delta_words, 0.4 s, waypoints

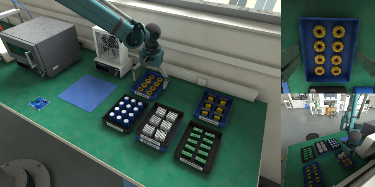R 56 695 858, 1 100 0, 87 -1 -50, 164. Camera 721, 0 67 74, 100 0 0

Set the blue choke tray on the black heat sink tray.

R down 10 tipaway 0
